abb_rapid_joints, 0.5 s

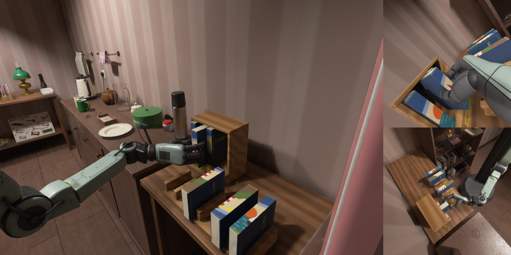R joints 5 12 81 -82 -57 166, 703 -251 130, 90 -42 -14, -41 -91 5, 27, tips 20 34 149, 26 81 150, 4 80 149, -16 79 146. Torso joints 630. Camera 52 -573 525, 81 42 -40, 44 -90 -6
MoveAbsJ [5.4,12.3,81.0,-82.3,-57.0,165.6], vmax, fine, tool0;
g_MoveTo 27.4;
Set_thumb [19.6,34.0,148.6];
Set_index [26.2,80.8,149.8];
Set_middle [4.4,80.2,149.4];
Set_ring [-16.2,79.0,145.8];
Set_torso [630.0];

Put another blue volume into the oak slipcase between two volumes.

MoveAbsJ [5.9,14.0,78.3,-83.4,-56.4,167.1], vmax, fine, tool0;
g_MoveTo 14.1;
Set_thumb [19.7,34.9,148.7];
Set_index [26.7,80.7,150.1];
Set_middle [4.5,79.2,149.5];
Set_ring [-16.7,77.9,145.8];
